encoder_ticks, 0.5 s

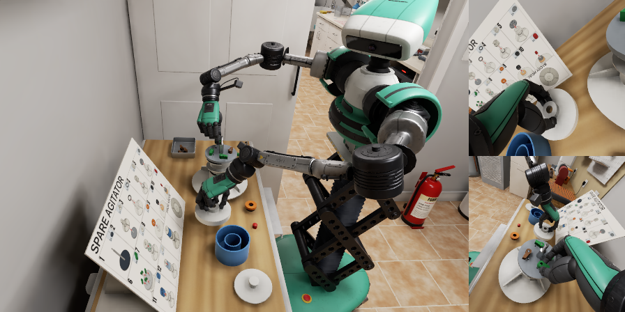R joints 96 29 -98 74 126 -61 -37, 520 -12 191, -21 5 -98, 24 97 0, 0, tips 15 37 124, 16 58 125, 7 44 65, -11 42 58, -22 41 52. L joints 98 55 -114 106 49 -51 70, 540 215 87, 1 1 -100, -100 0 -1, 30, tips 15 -22 125, 24 -68 125, 6 -67 125, -10 -43 56, -22 -42 51. Torso joints 321. Base. Camera 571 923 751, -10 -83 -56, -99 8 6
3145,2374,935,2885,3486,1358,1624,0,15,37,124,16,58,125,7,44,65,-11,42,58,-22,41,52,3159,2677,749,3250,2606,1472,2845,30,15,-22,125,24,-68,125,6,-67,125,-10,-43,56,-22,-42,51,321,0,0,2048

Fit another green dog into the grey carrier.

3134,2375,936,2885,3483,1361,1613,0,16,44,122,17,51,123,7,44,66,-11,43,57,-22,41,53,3159,2678,749,3250,2606,1472,2844,16,16,-40,121,22,-56,122,6,-62,123,-11,-43,55,-21,-41,51,321,0,0,2048
